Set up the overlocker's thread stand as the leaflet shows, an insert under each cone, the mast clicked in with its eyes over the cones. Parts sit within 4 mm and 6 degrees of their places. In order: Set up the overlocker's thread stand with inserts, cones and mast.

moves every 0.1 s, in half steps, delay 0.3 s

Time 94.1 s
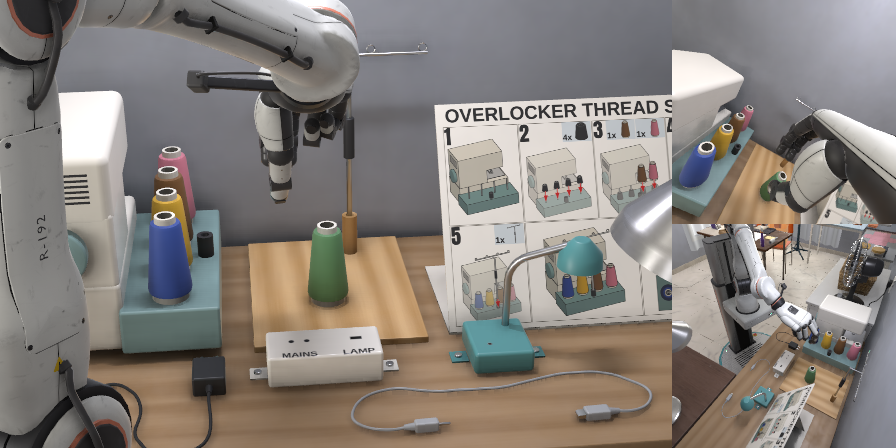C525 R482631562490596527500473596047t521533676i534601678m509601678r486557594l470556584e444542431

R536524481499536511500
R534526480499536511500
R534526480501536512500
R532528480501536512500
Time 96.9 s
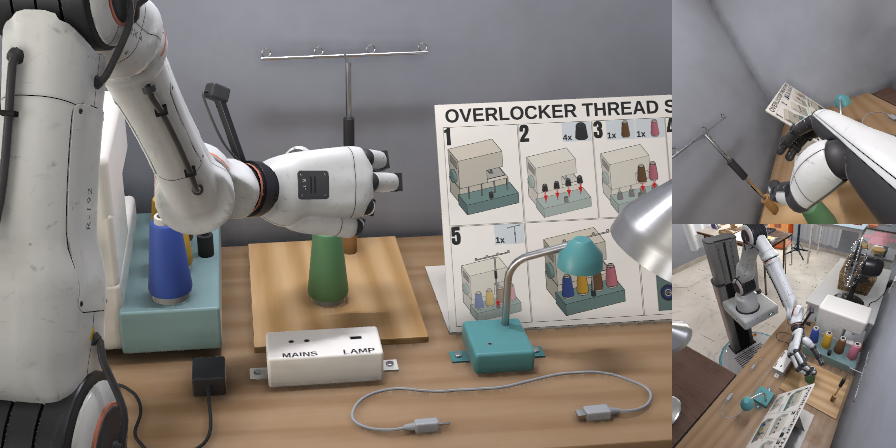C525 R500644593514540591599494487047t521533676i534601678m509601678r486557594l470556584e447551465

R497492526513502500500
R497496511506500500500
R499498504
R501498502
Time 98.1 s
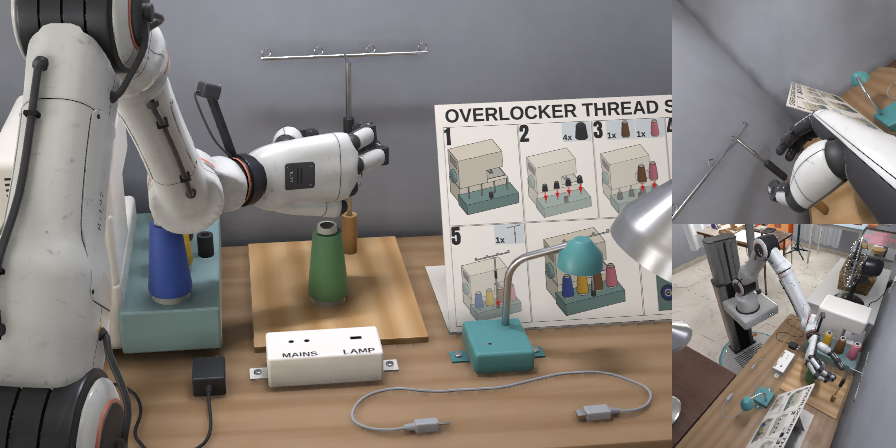C525 R498639611517517597598500482045t521533676i534599678m508600678r486557594l470556584e447561481

R510502520t500502499i499498499m500497499r500500499l500500499
R505502511t500501500i500499500m500499500r499500500l500500501
R502500501t500502500i500498500l500500501
Rt501506499i500496500m500497499r500501497l500500498
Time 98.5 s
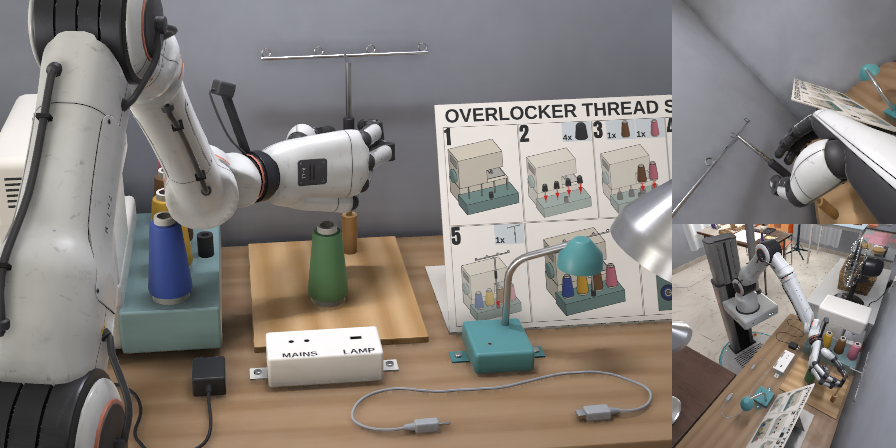C525 R502641618517517597598500483030t521540676i534592678m508592678r486557594l470556584e449565485

Rt500500501i500499500m501500500r501500500l501500500
Rt500501500i500499500m500499500
Rt499498501i500499500m500500501r500500502
Rt500504500i500496500m500496500l500500501
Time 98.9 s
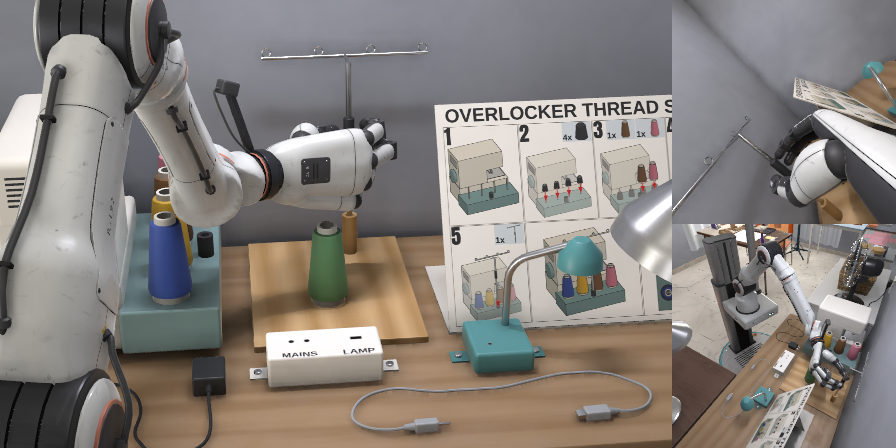C525 R502641620517517597598500482026t522543676i534590678m508590677r485557593l470556584e449566486

Ri500496500m500496500
Rt500505500i500496500m500495500
Rt500504500i500496500m500496500
Rt500504500i500496500m500496500
Rt500501500i500495500m500495500
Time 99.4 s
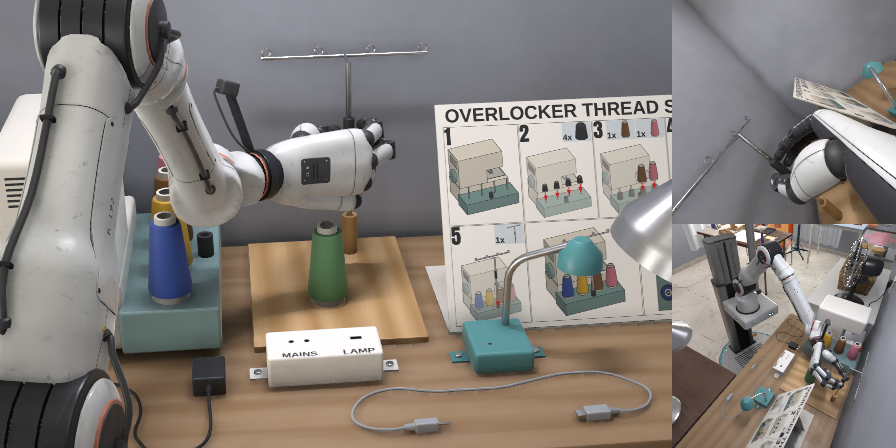C525 R502641620517517597598500482019t522546677i534586678m509587678r486557594l470556585e449566486

Rt500503499i500499499m500499499
Rt501511497i499496498m500497498r500500497l500500497
Rt501518494i498494497m500494496r500500496l501500496
Rt501519494i498492498m499492497r500500496l501501496
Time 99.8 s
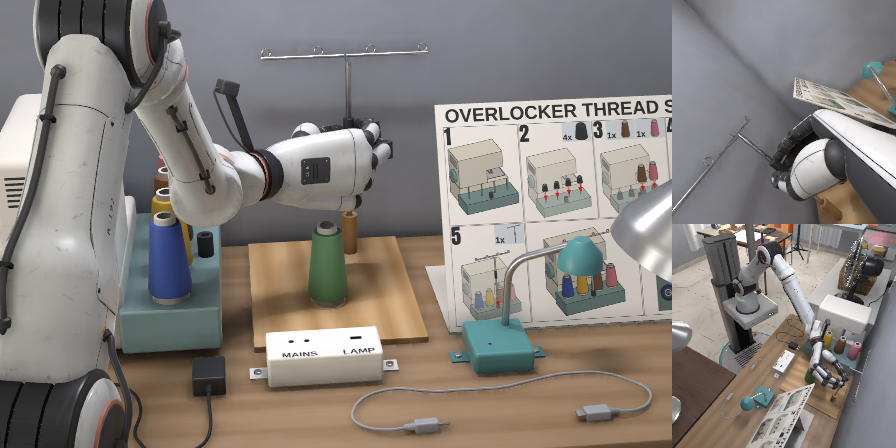C525 R502641620517517597598500482013t522548677i534582678m509583678r486557594l470556585e449566486

R499492498i499491497r500500496l501501496
R499472498i499491497r500500496l501501496
R501448498r500500496
R501434498r500501496l500501497
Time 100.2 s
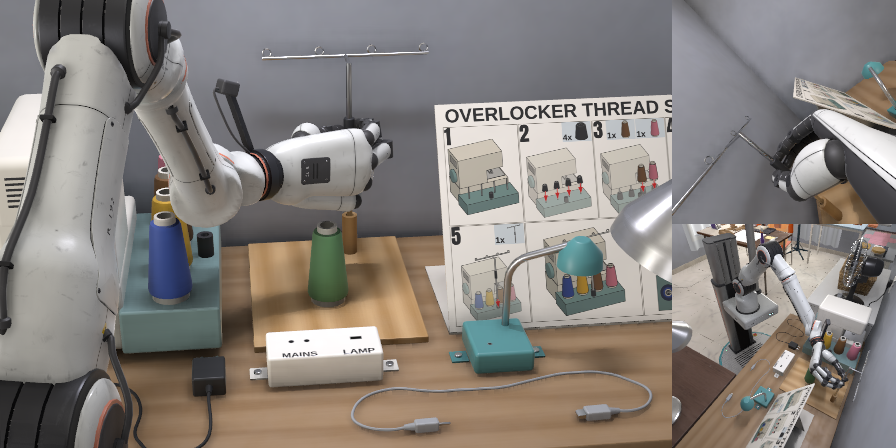C525 R502641620517517597598500482010t522551676i533582678m509583677r486557590l470556581e449566486

R501430496r499501496l500501497
R500432492
R497436482500496500500m500492496r499501496l500501497
R493450454500484500500
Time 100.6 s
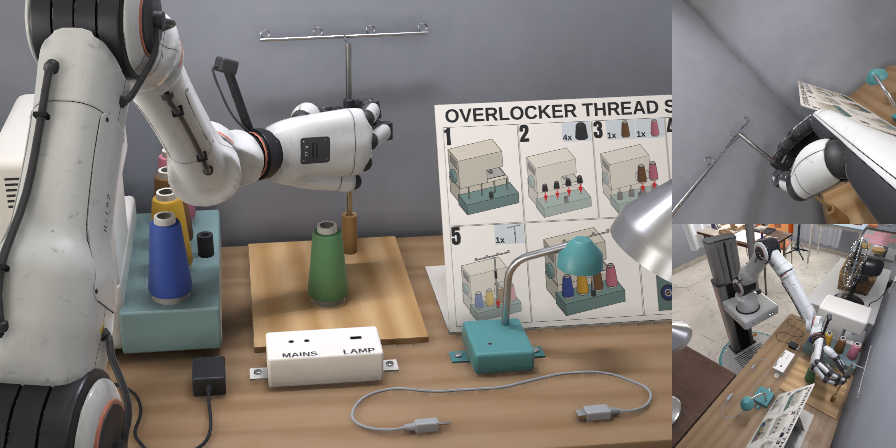C525 R502632620517517597598500482010t521551676i534582678m508583678r486557586l470557577e448562482

R489466428500472500500
R483482430500466500500t502517494r500502498l500501499
R476490449500462500500
R473498464500462500500
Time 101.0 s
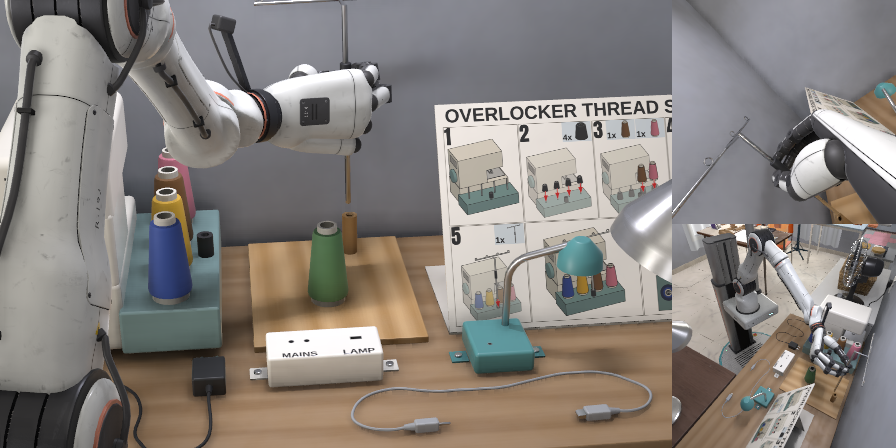C525 R501619615512517598599500487010t521551676i534582678m509583677r486558581l469559573e448554471

R471498473500462500500
R468498478500462500500
R469498480500462500500
R468498482500462500500
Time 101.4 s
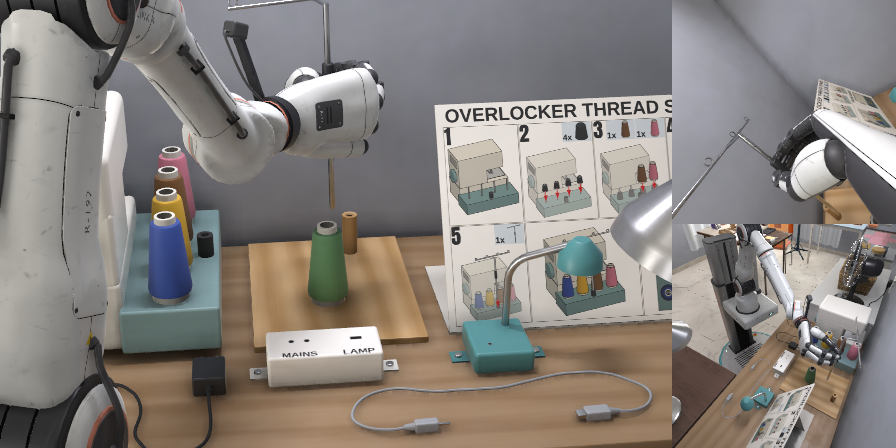C525 R495617604487517598599500513010t521551676i534582678m509583677r486560580l469560572e449548457

R466496485500462500500
R465496487498460501500
R465498487498458501500
R465500487500458500500
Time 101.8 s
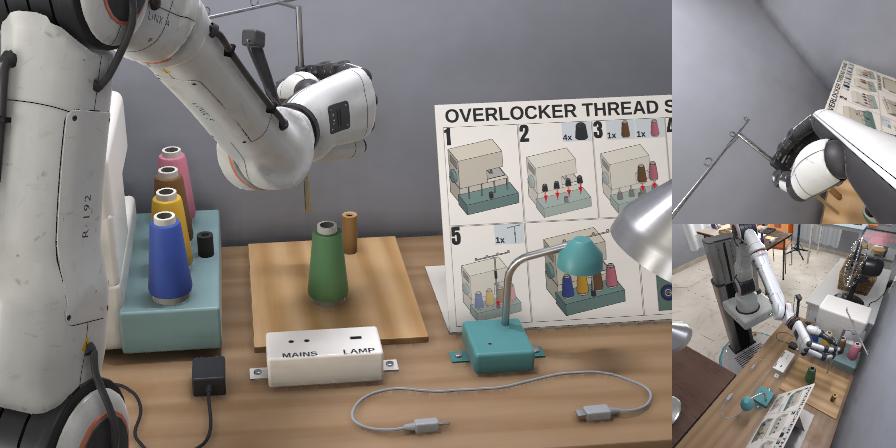C525 R487616600461517591592499539010t521551676i534582678m509583677r486560579l469560572e451547452

R463500488500460500500
R463498488500460500500
R463496488500460500500
R463498488498460501500
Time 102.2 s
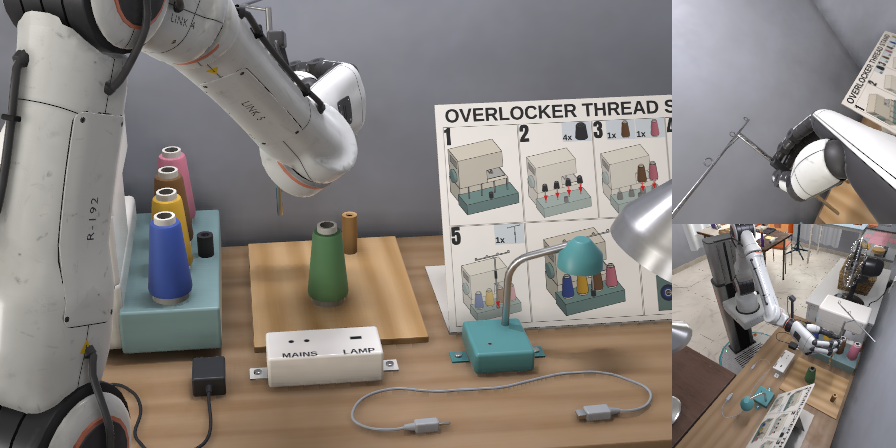C525 R478615597437517576577499564010t521551676i534582678m509583677r486560579l469560572e455547453

R461498489498458501500
R462498490501460502500
R462498490501460502500
R466498489500464500500t503517495r500501500
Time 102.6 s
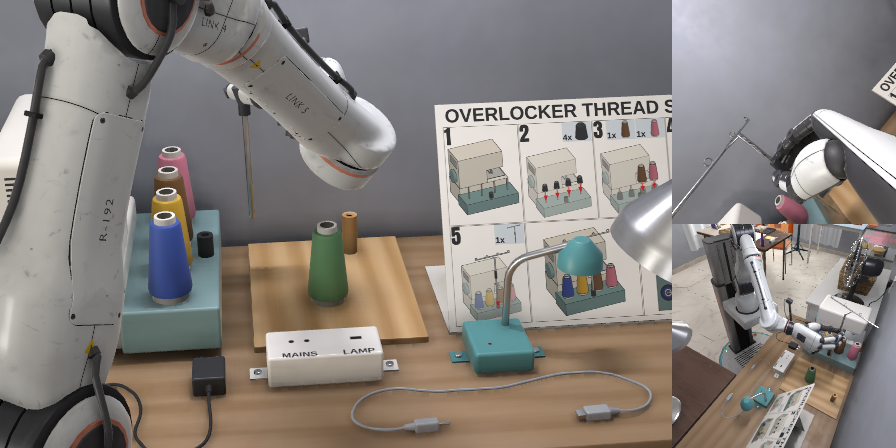C525 R468615594418517555556500583010t521551676i534582678m509583677r486560579l469560572e460550458

R472498491500472500500
R479498494500480500500
R486498496500486500500
R493498496501492502500
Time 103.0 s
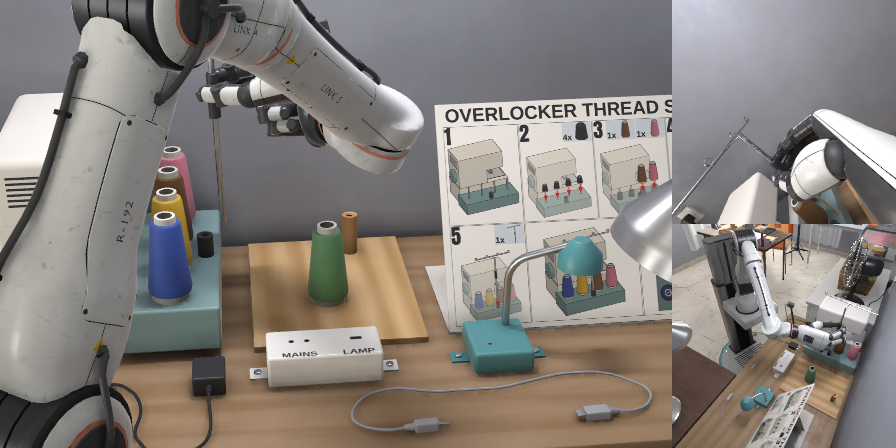C525 R460614591406517530530500595010t521551676i534582678m509583677r486560579l469560572e465554465

R495500497
R498498499500498500500
R498496499500498500500
hold
